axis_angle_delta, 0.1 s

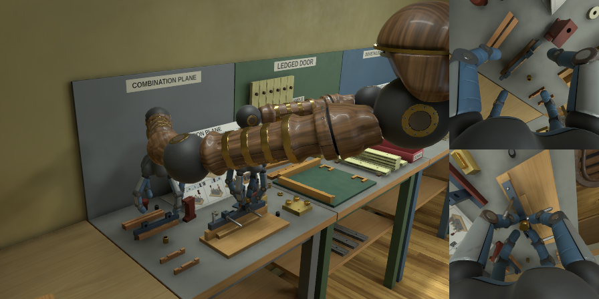R 704 100 112, 0 0 -100, -48 88 0, 35, tips 0 -27 178, 27 0 179, 0 27 179, -27 0 178. L 834 354 114, 0 0 -100, 13 -99 0, 129, tips 0 75 179, 74 0 179, 0 -74 179, -74 0 179. Base. Camera -265 896 728, 76 -55 -33, -58 -81 1

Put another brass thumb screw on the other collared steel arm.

right position: 0.1 0.0 2.7; rotation: -0.11 0.12 0.99 0.5; gripper: 2.8; thumb: 0.0 0.1 0.0; index: -0.3 0.0 -0.1; middle: 0.0 -0.3 -0.1; ring: 0.2 0.0 -0.1
left position: 0.0 0.0 0.0; gripper: 12.9; thumb: 0.0 0.0 0.0; index: 0.0 0.0 0.0; middle: 0.0 0.0 0.0; ring: 0.0 0.0 0.0
base: 0.0 0.0 0.0
